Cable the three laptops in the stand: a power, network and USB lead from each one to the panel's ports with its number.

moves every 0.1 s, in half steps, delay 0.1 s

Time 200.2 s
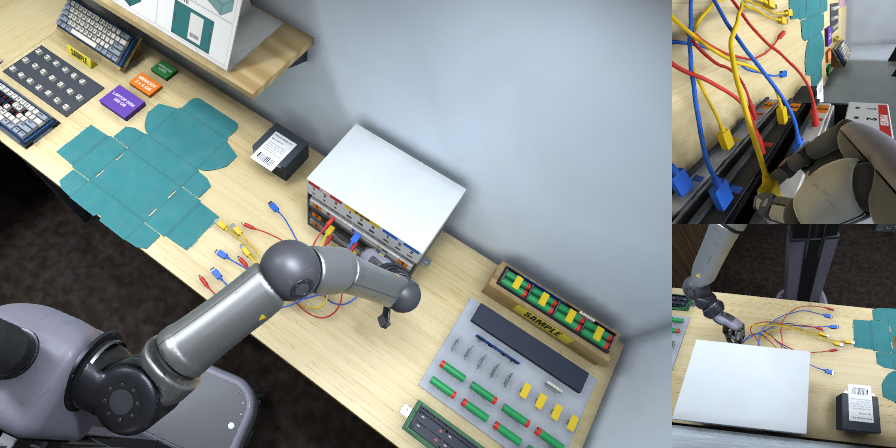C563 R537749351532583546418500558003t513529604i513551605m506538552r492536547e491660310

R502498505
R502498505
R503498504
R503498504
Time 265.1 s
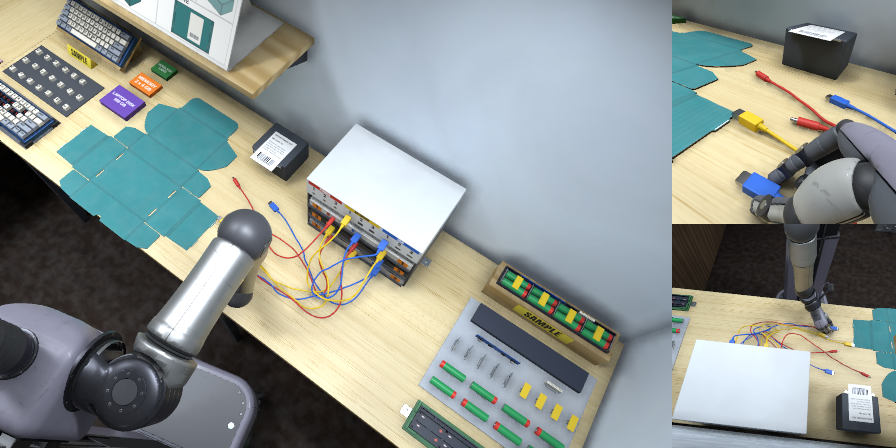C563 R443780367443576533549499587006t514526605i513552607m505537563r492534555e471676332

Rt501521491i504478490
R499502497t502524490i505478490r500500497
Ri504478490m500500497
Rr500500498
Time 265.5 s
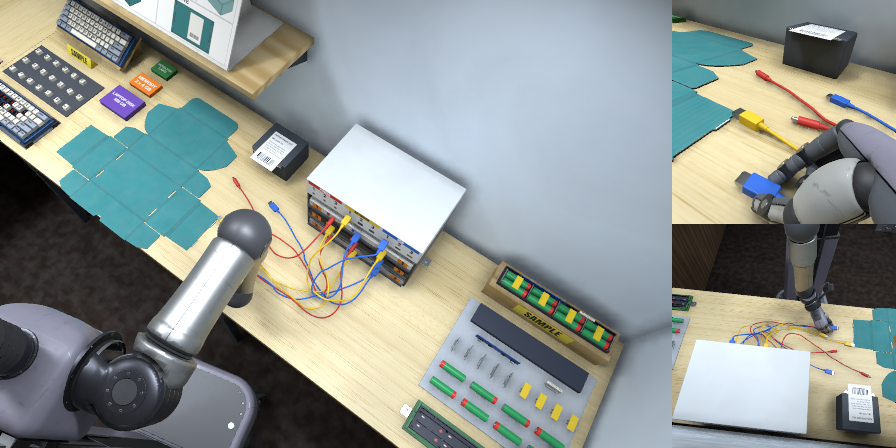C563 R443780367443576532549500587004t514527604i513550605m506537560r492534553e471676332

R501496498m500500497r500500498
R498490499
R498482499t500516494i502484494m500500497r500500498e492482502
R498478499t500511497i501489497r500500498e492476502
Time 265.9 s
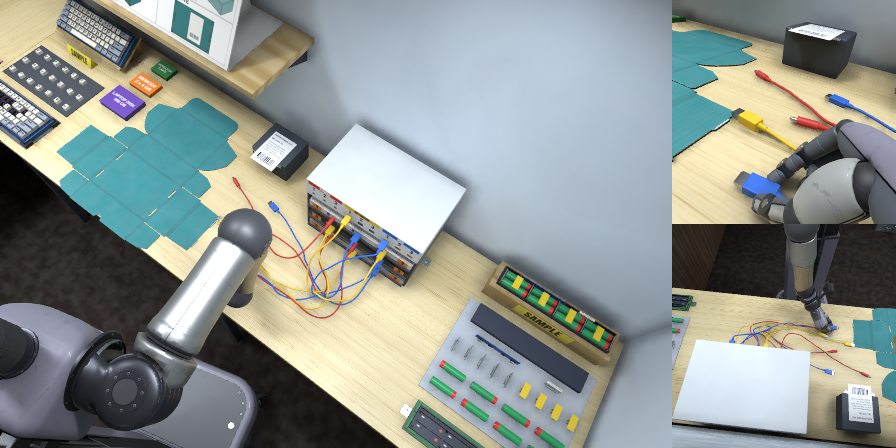C563 R443780366443576532549500587004t514527604i514550606m506537557r492534551e471676331

R498472499m500500498e493472501
R498468499t501511497i501488496m500500498r500501498e500468496
R497474501t502511497m500500498
hold
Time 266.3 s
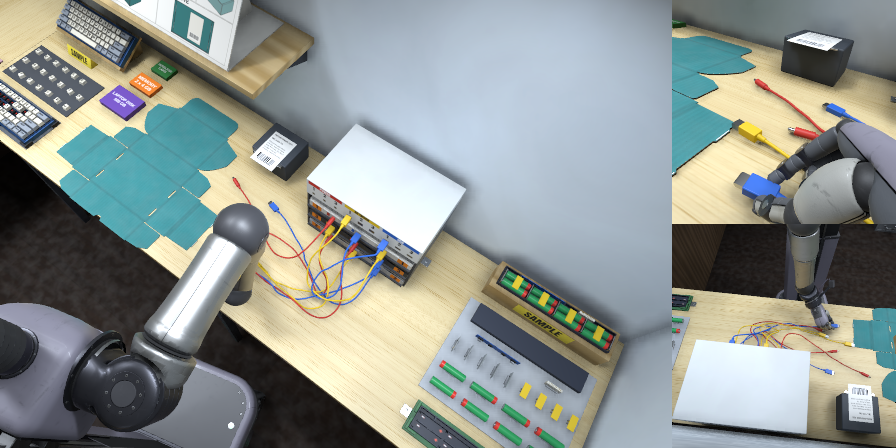C563 R443775366443576532549500587004t513527605i513550606m506537555r492534549e470672332

hold
Ri502489496m500501499r500501499
hold
hold
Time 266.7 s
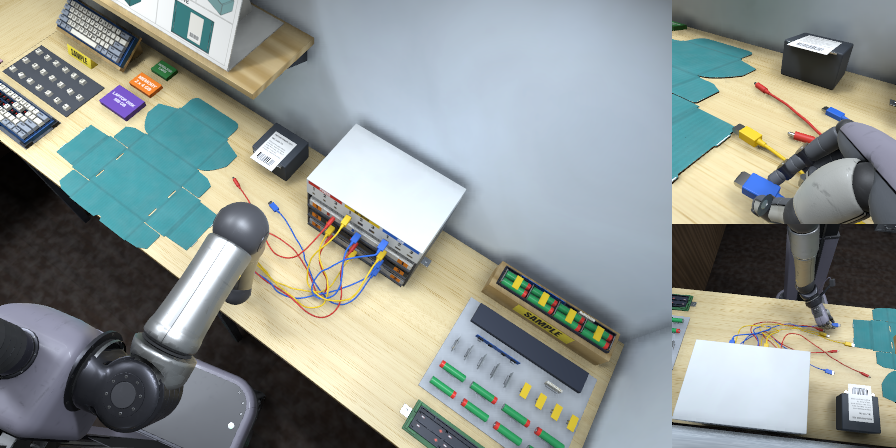C563 R443774366443576532549500587005t513526605i513550606m506538553r492535548e470670331

hold
R518480487500502500500
R538460473
R564440455500506500500
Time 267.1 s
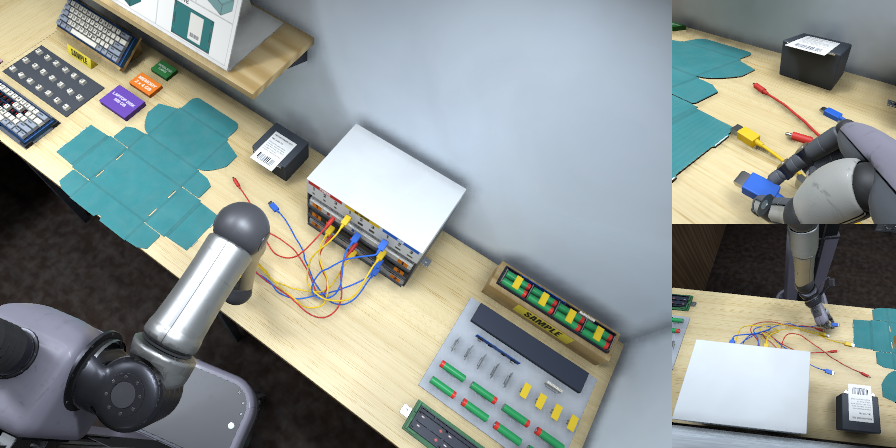C563 R445772366443576532550500587005t513527605i513550606m506538553r492536547e471669331

R577432440500508500500
R587430429500510500500
R591432422500512500500t502513496i502488496
R591438418500516500500t502516495i502486495
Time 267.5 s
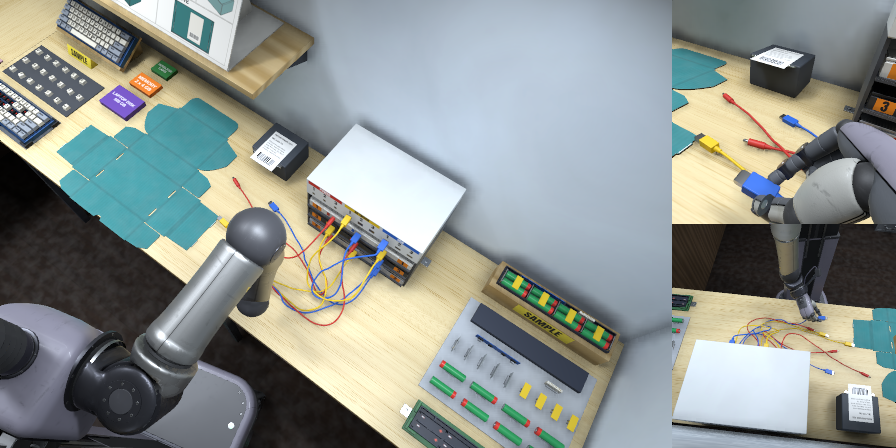C563 R456763357445576535553500585005t513527605i513550606m506538553r492536547e478658323

R591444413500520500500t502518494i502484494e537444429
R593452410500524500500t502520493i503482493
R596456409500528500500t502521491i504480491
R596462409500530500500t503523490i505477489
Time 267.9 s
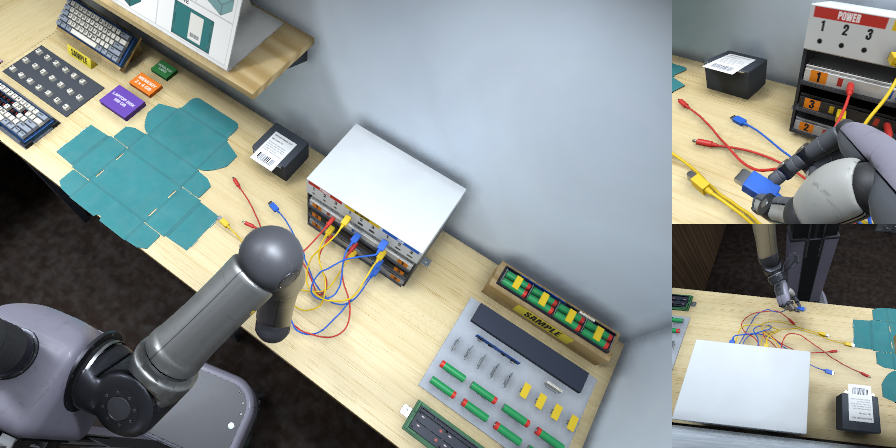C563 R474752342450576541563500577004t514527605i513550606m506538553r492536547e485649310

R597466407500534500500i504477490
R599470408498538499500
R601474412498542499500t502522491
R602476419500544500500
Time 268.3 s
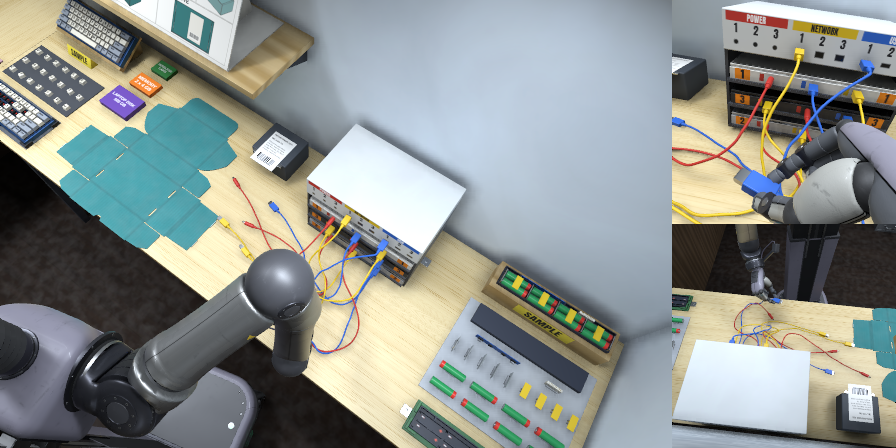C563 R492747327459576550578500563004t514528604i514551606m506538553r492536547e489643299

R600480427500546500500
R594482438500548500500t501518493i502480491
R587484450500550500500t501512496i501486494
R581486465500550500500t502514495i501484493
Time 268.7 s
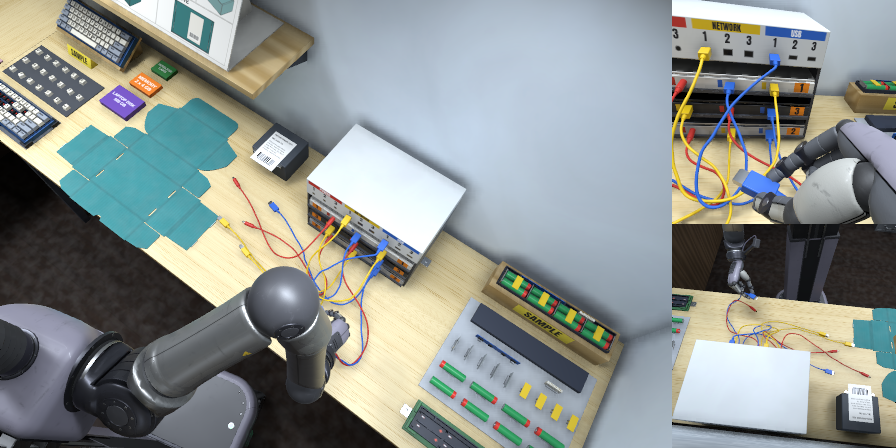C563 R509744315473576560591501540004t513528604i516551606m506538553r492536547e491641292

R576486478498550499500t502510497i499488496
R572486489498550499500i500489496
R568486501499550497500t502511497
R563486514501548498500
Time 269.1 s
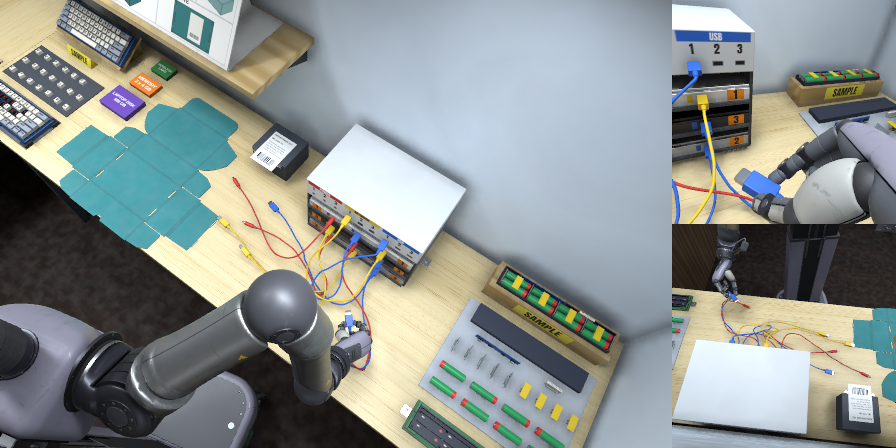C563 R523741311491576564599501513005t514527604i513551606m506538553r492536547e490639290

R559486526500550500500
R557484538500550500500
R553482550498550499500e459496566
R549480561498548499500e446502582
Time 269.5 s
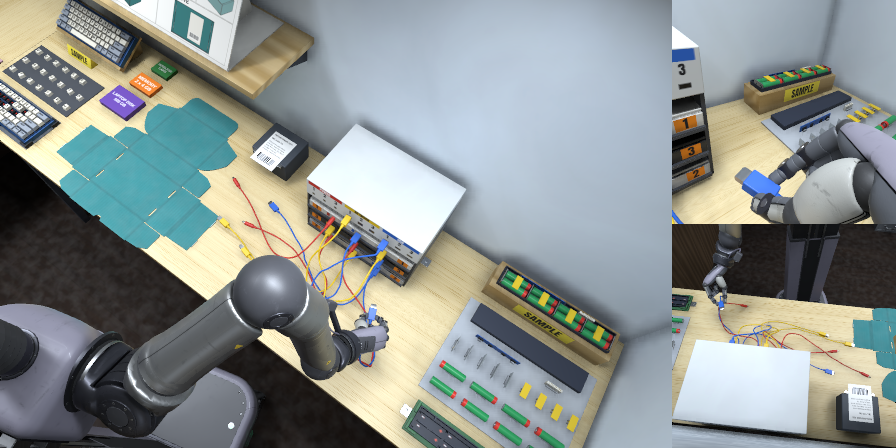C563 R532740314508576565599500488005t514527605i513551605m506538553r492536547e487637294

R545480573500548500500t501512496i502488496
R540478584500548500500t501511497i502489497
R536478588500546500500
R527480583501540498500t500513496i502486495
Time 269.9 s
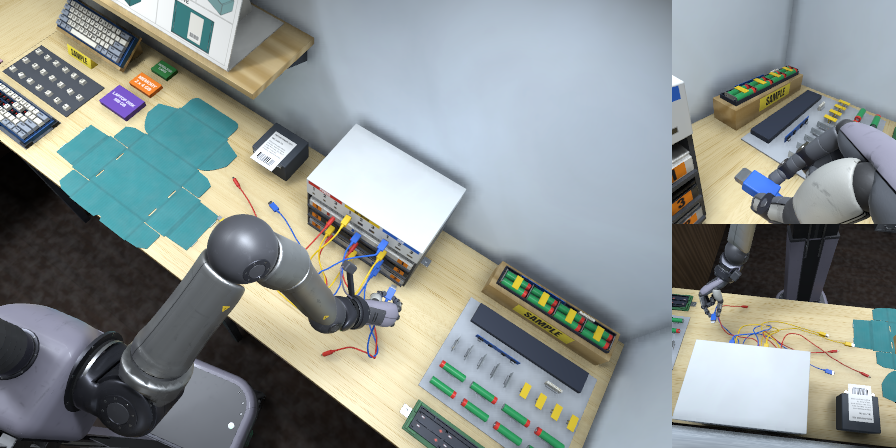C563 R543736327527576558591500458005t514527604i513551606m506538553r492536547e477638309

R519484570503532499500t501515495i503484494
R509490546t501517494i503481493
Rt502519493i504480492
R499496506500504500500t501513496i502486495
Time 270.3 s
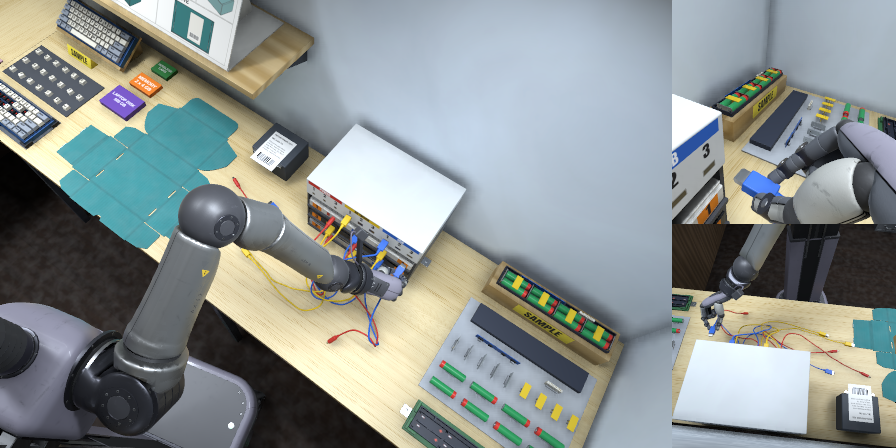C563 R546734338537576553582500443004t514528604i513551606m506538553r492536547e464644323

Rt501510497i502489496
hold
hold
hold
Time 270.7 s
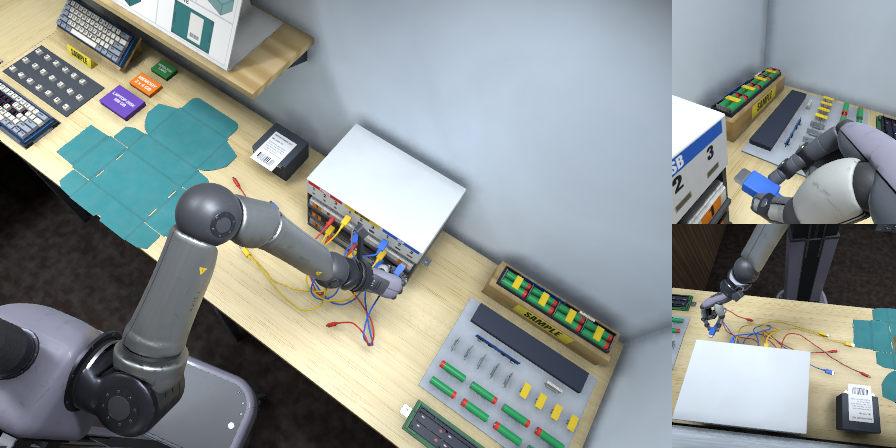C563 R546734338537576553582500442005t514527605i513551606m506538553r492536547e463645324

hold
R504502505500494500500
R508506514500490500500
R511506517500488500500
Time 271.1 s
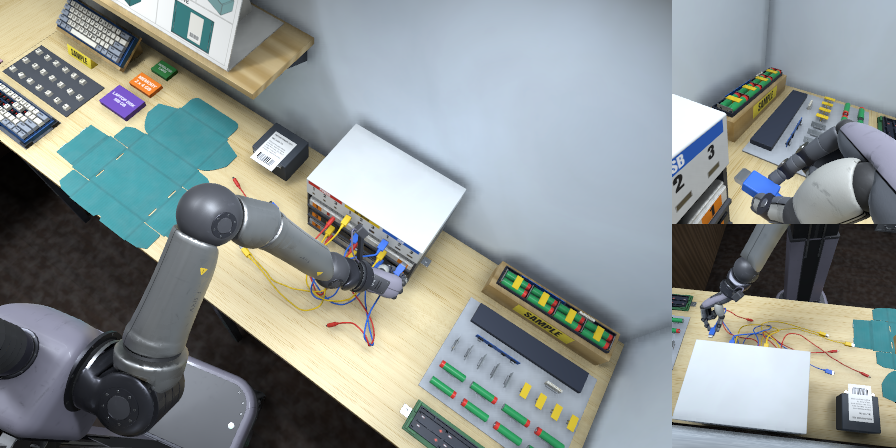C563 R547734339537576553582500443005t514527605i513551606m506538553r492536547e463645324

R511506517
R509502516501494498500
R507500513
R504498509
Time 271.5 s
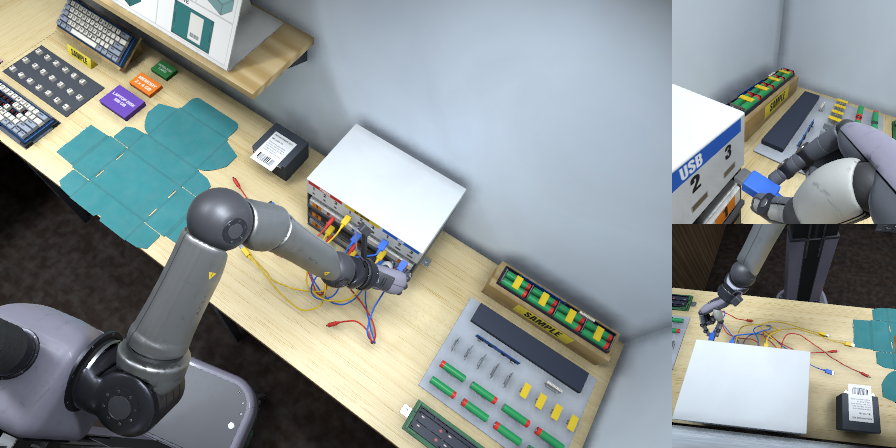C563 R549735342534576555585500447005t514527605i513551606m506538553r492536547e467645323

R502498505500500500500
hold
Rt500511496
hold
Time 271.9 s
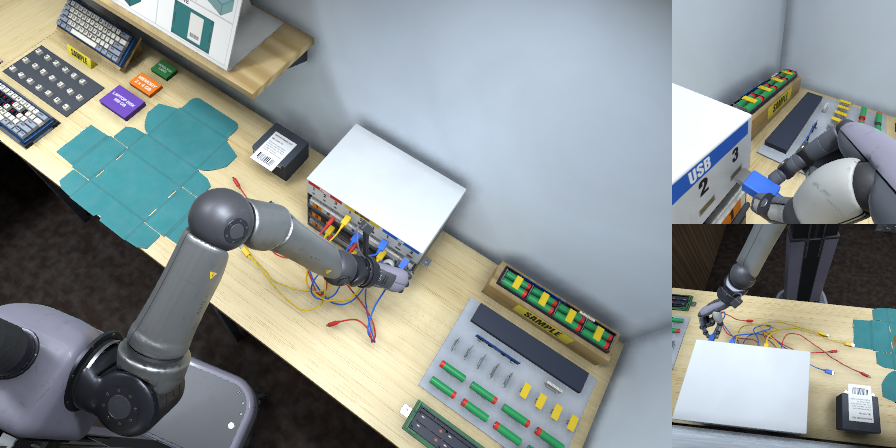C563 R549735343534576555585500448005t514527605i513551606m506538553r492536547e467646323

hold
R498496499
R499496502
R500496504
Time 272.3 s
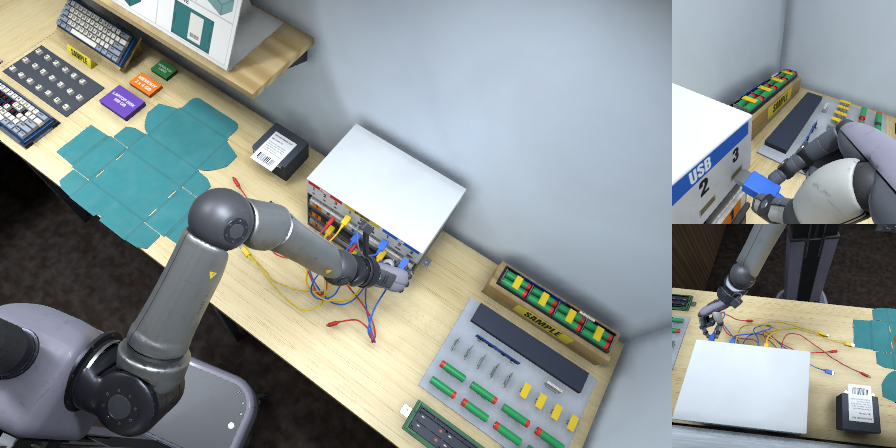C563 R549735343534576555585500448005t514527604i513551606m506538553r492536547e467646323

R502496505
R502498505
R503498504
R503498504
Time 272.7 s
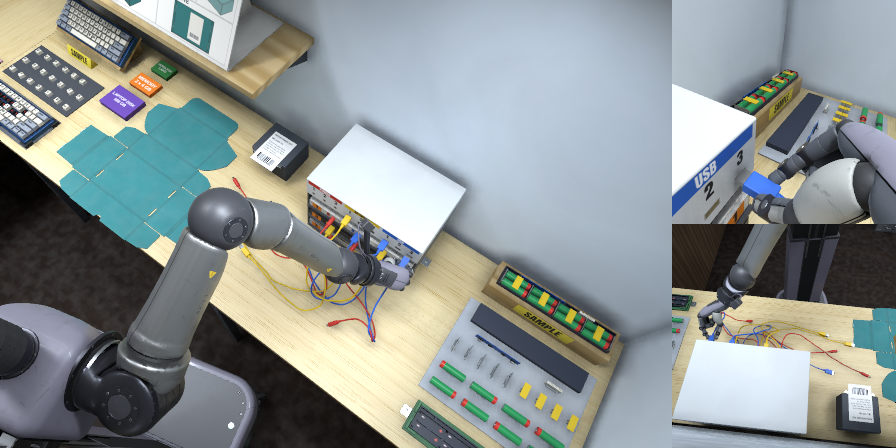C563 R550735343534576555585500448005t513527604i513551606m506538553r492536547e467647324

R504498505t501512497i502488496
Rt502515496i503485495
Rt503517495i503483494
Rt503519493i503481492
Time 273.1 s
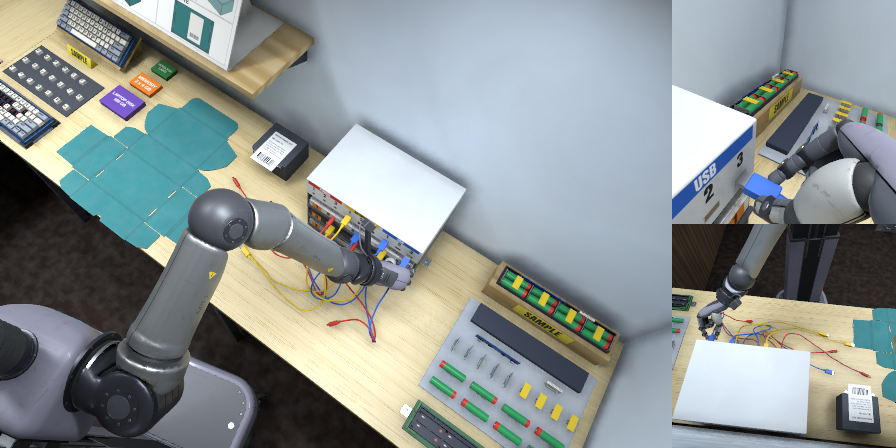C563 R550735343534576555585500448005t512527604i513550606m506538553r492536547e467647324

Rt504521492i503479491
Rt505523491i504477490
Ri504478490
hold
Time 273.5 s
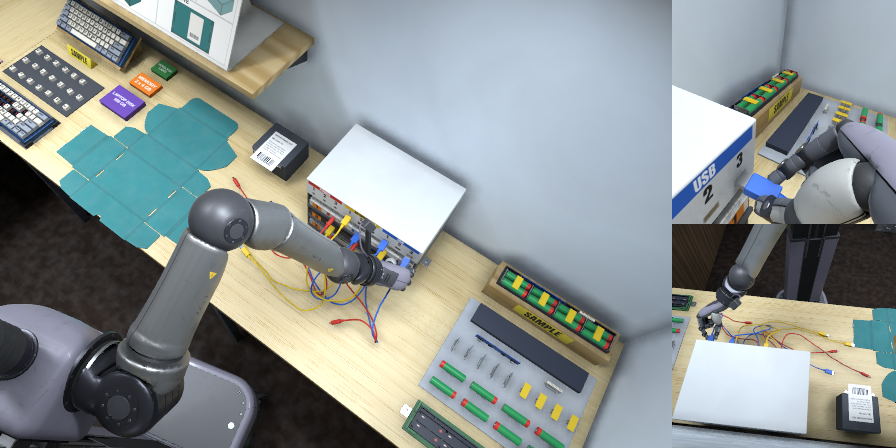C563 R551735343534576555585500447004t512527604i513550606m506538553r492536547e467647324

hold
hold
R496498503
R494498499
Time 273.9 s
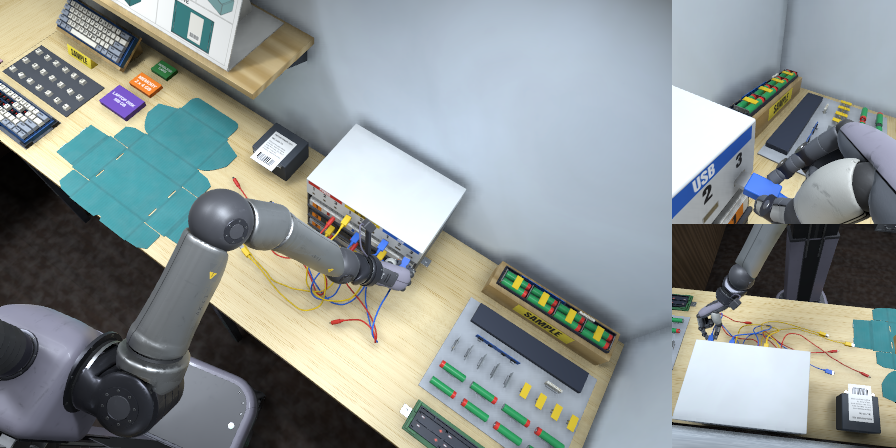C563 R551735343534576555585500447004t512528604i514550606m506538553r492536547e467647324

R490498497
R489498494
Rt504517494i502484494
Rt504511496i501490496
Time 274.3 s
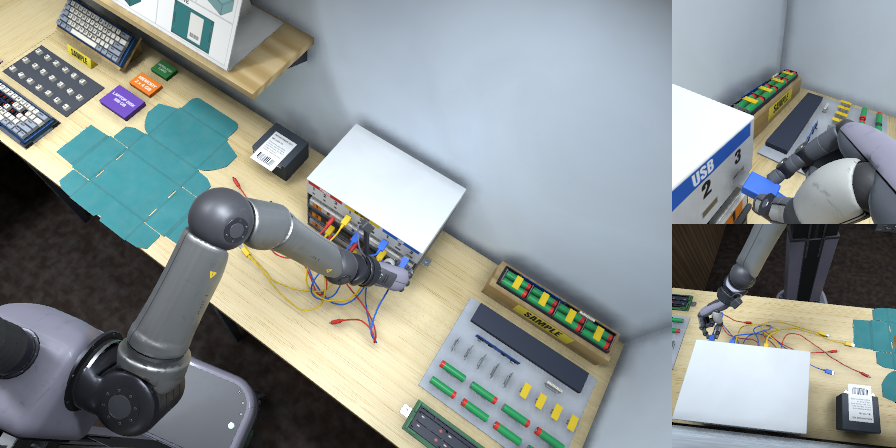C563 R550735343534576555585500448004t513527604i514550606m506538553r492536547e467646324

hold
hold
Rt501511497
hold
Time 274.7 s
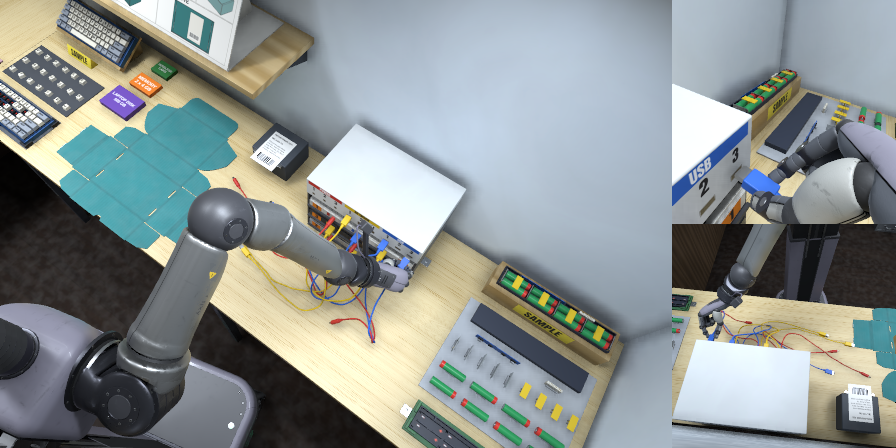C563 R549735343534576555585500448004t516528604i514551606m506538553r492536547e467646323

hold
Rt499510497
R496496498
hold
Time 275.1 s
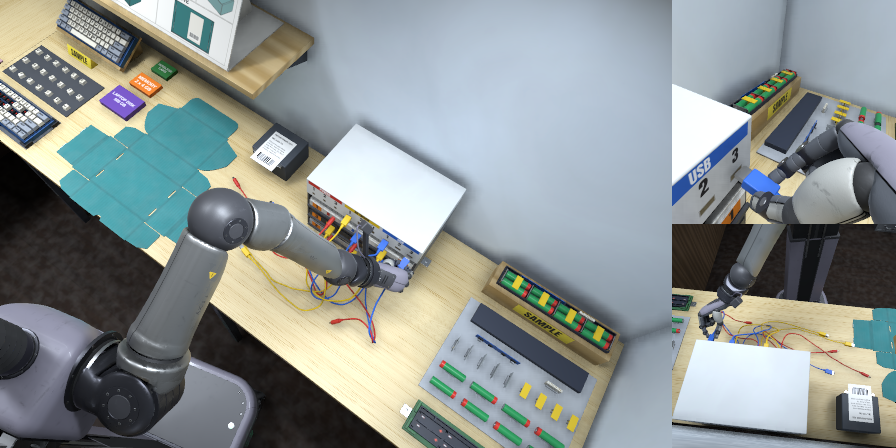C563 R549735343534576555585500448005t515527604i514551606m506538553r492536547e467646323

hold
hold
hold
R498502499
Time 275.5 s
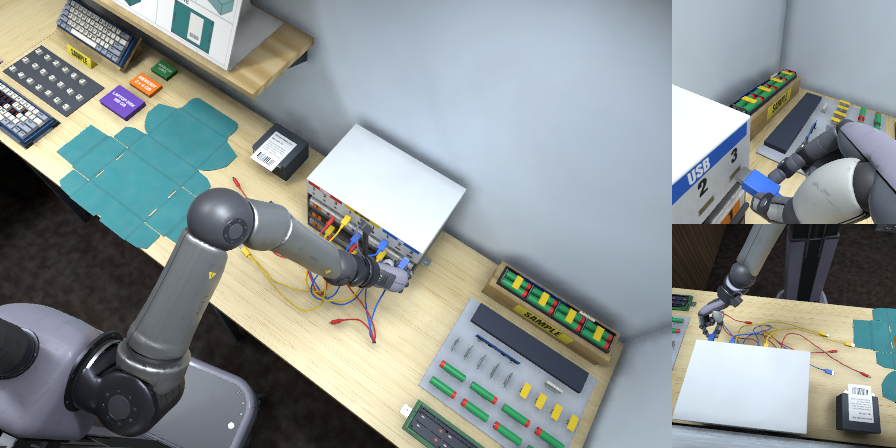C563 R549735342534576555585500448005t515527604i514551606m506538553r492536547e467646323

R498506499
hold
hold
hold
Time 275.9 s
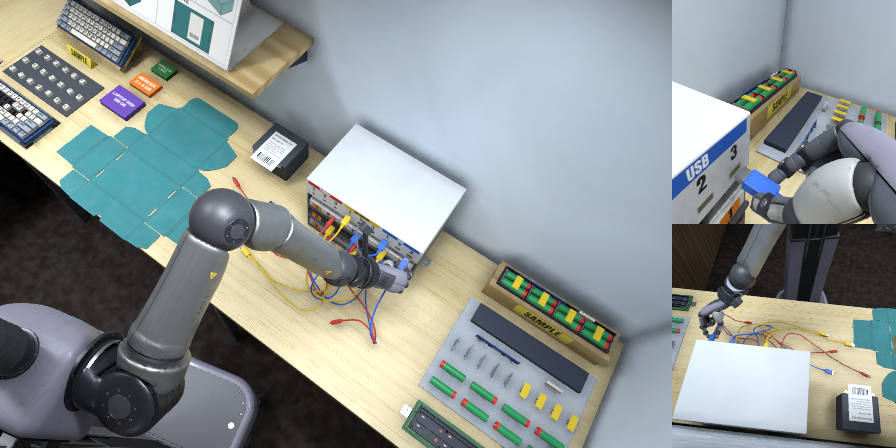C563 R549736342534576555585500448005t515527604i514551606m506538553r492536547e467646323

hold
R497496501496500500500
R496494503493500501500
R498494504
R500496504
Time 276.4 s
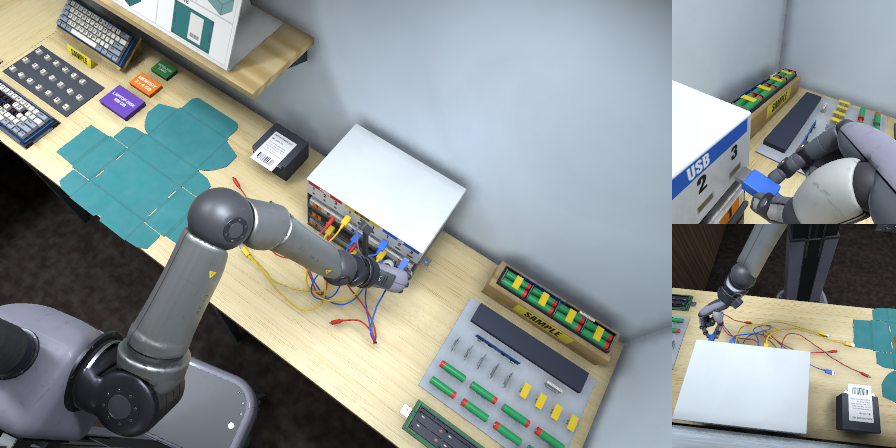C563 R549736342534577554585499448005t515527604i514551606m506538553r492536547e466647324

R502498505
R503498506
hold
R503496504
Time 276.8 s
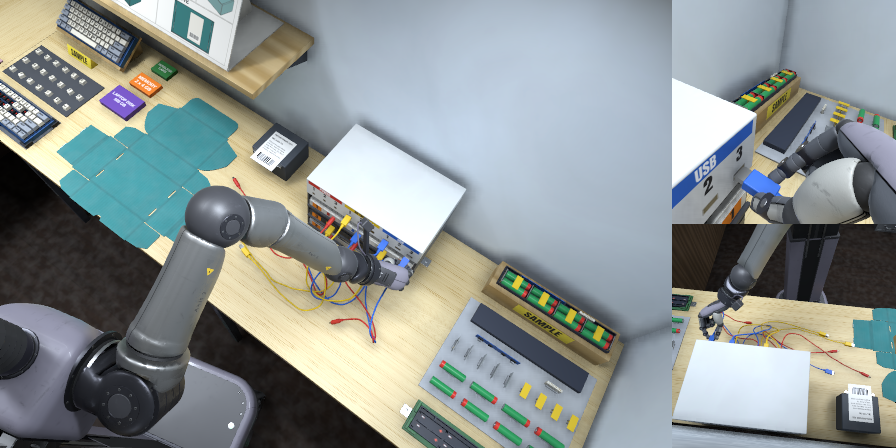C563 R550736343534578553585499448005t515527604i514551606m506538553r492536547e465648325

R503496504
R504496505
R504498505505500507500t502513496i502486495
R503498504510500515500t502515495i502484494
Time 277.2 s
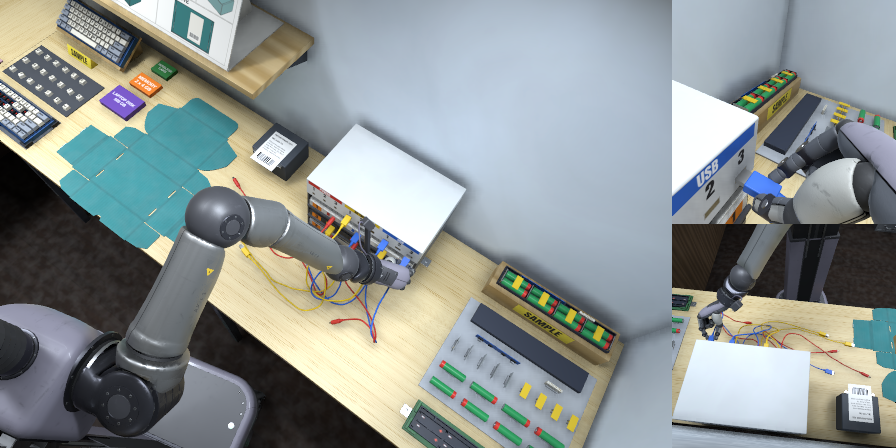C563 R550735344534578553585499448005t513527604i514551606m506538553r492536547e465648325

Rt503517494i502482493
Rt504519493i503480492
R498498504497500496500t505521492i504478491
R497498505490500485500t505522491i504477490
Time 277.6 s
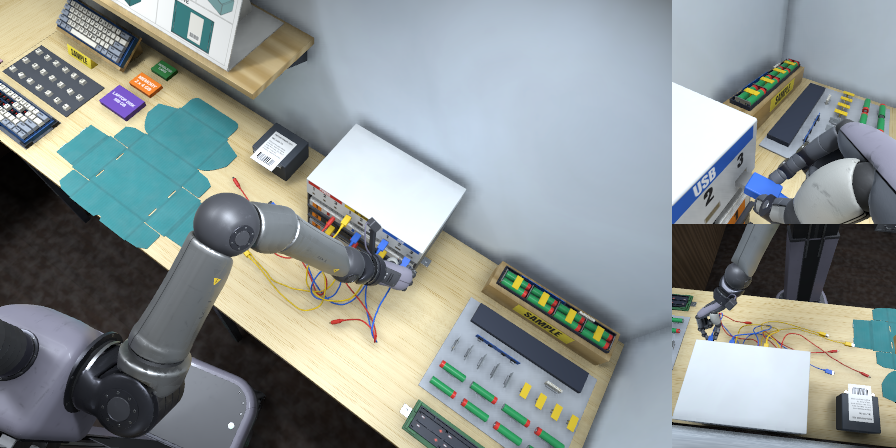C563 R551735344529578556585506448004t512528604i513551605m506538553r492536547e470645321

R496498507485500478500
R495498509484500475500
R496498507489500483500
hold
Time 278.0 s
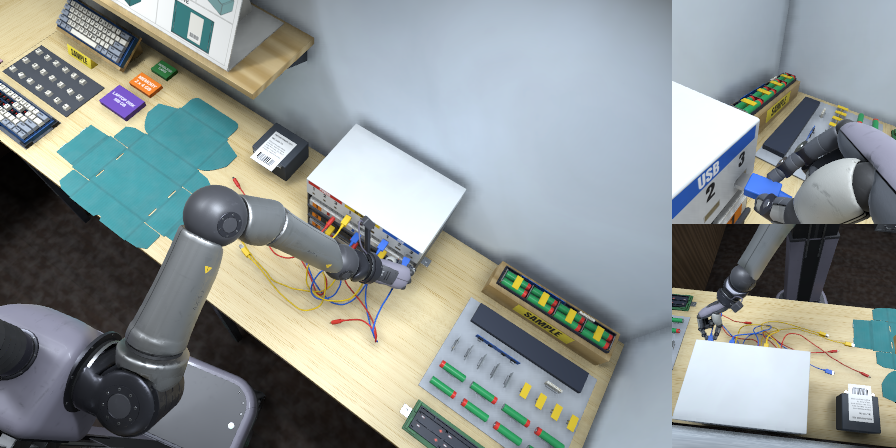C563 R551735344535578552585497448003t512528604i515551606m506538553r492536547e463650328

R501500503503500504500
R501500503509500512500
R501498503511500513500
Rt507521491
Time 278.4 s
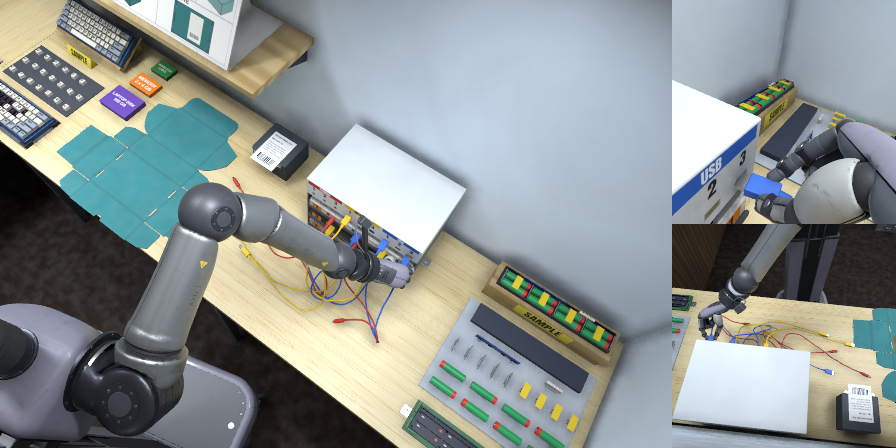C563 R551735344538578549585492448003t512529604i515551606m506538553r492536547e462651328

hold
hold
hold
hold
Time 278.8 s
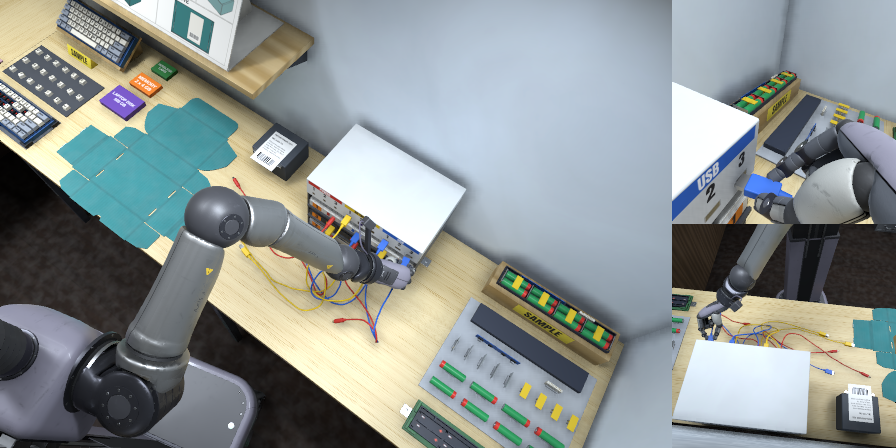C563 R551735344534578553585498447003t513529604i515551606m506538553r492536547e465648326

R500500504
R498500504
R496500500
R493500496
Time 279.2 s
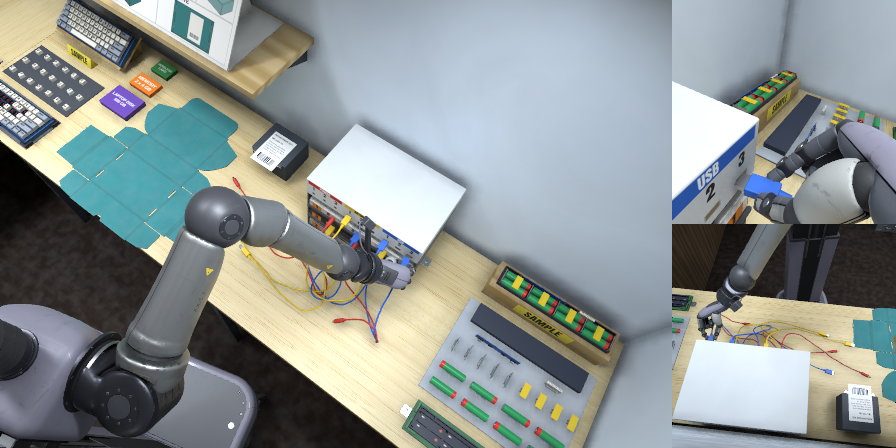C563 R551735344534578553585498447003t513529604i515551606m506538553r492536547e465648325

R490500492
R490500492
Rt503515495i501483493
Rt500509497i500488496
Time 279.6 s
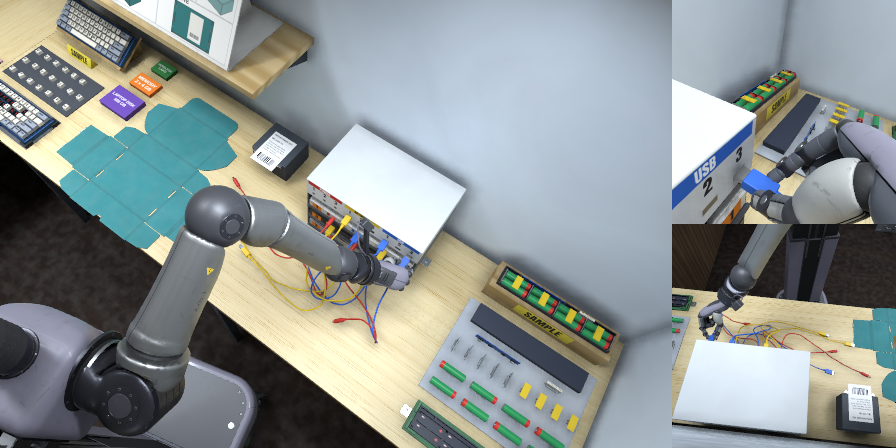C563 R550735343534578553585498448004t517528604i515551606m506538553r492536547e465647325

hold
Ri501489496
Ri502489496
hold
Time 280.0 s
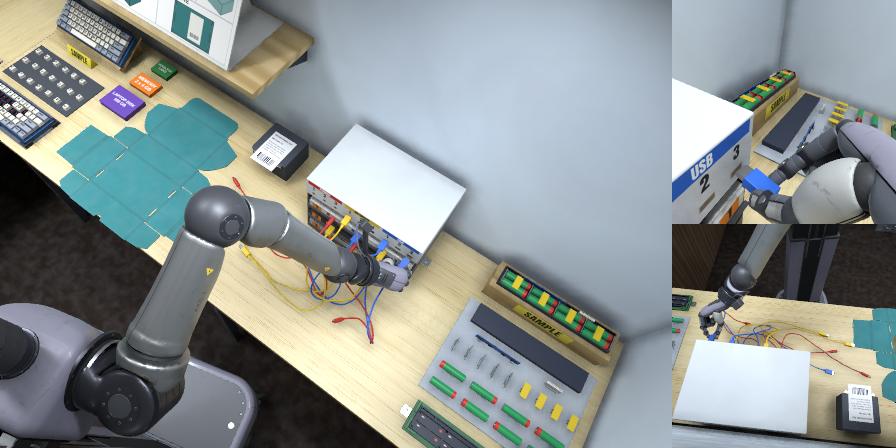C563 R549736343534578553585498447004t518528604i513551606m506538553r492536547e465647325

Rt498510497
hold
R498498499497496496500
R497496501490492492500
